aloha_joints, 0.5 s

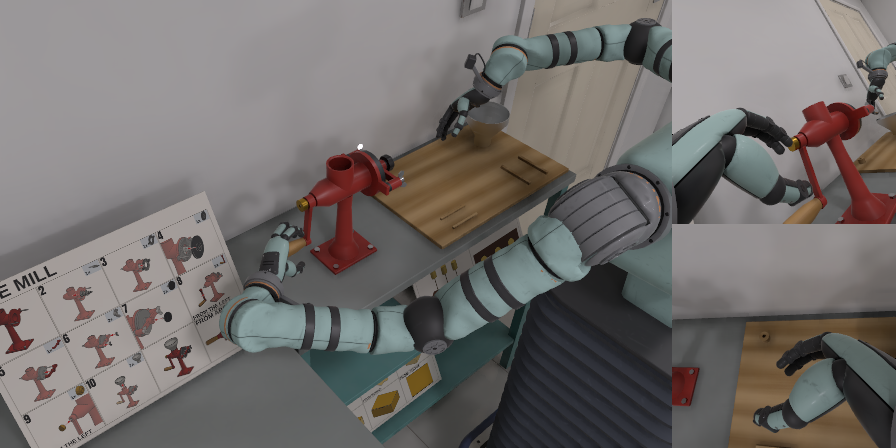R joints 78 46 -71 94 -116 64 -92, 522 -9 1004, -25 74 -62, 76 -25 -60, 49, tips 12 9 105, 20 70 106, 5 71 105. L joints 28 31 59 66 143 -140 -2, 437 471 1000, 32 -75 -58, -60 31 -74, 42, tips 13 -12 104, 20 -66 105, 6 -67 105. Torso joints 290. Base. Camera -228 931 1779, 58 -47 -67, -63 -77 0
[0.482, 0.534, 1.038, 1.144, 2.498, -2.437, -0.035, 0.52, 0.013, -0.012, 0.104, 0.020, -0.066, 0.105, 0.006, -0.067, 0.105, 1.356, 0.801, -1.237, 1.633, -2.023, 1.124, -1.603, 0.61, 0.012, 0.009, 0.105, 0.020, 0.070, 0.106, 0.005, 0.071, 0.105, 0.290, 0.000, 0.000, 0.000]

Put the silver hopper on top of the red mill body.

[0.375, 0.538, 1.040, 1.256, 2.553, -2.411, -0.318, 0.52, 0.013, -0.012, 0.104, 0.020, -0.066, 0.105, 0.006, -0.067, 0.105, 1.348, 1.014, -1.297, 1.753, -2.087, 1.042, -1.880, 0.61, 0.012, 0.008, 0.105, 0.020, 0.070, 0.106, 0.005, 0.071, 0.106, 0.289, 0.000, 0.000, 0.000]
